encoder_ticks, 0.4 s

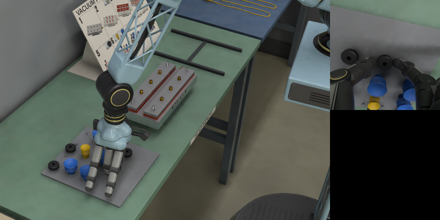R joints -34 56 6 97 -10 28 -46, 596 430 24, 0 0 -100, -5 100 0, 29, tips 0 -28 176, 30 124 158, 0 24 179, -30 121 160. Torso joints 661. Base. Camera 104 1472 1144, 25 -75 -62, -93 -35 5
1659,2683,2117,3149,1929,2368,1529,29,0,-28,176,30,124,158,0,24,179,-30,121,160,661,0,0,2048

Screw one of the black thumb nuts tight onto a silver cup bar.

1661,2685,2120,3150,1930,2364,1527,11,0,-16,171,30,112,167,0,6,171,-30,112,167,661,0,0,2048
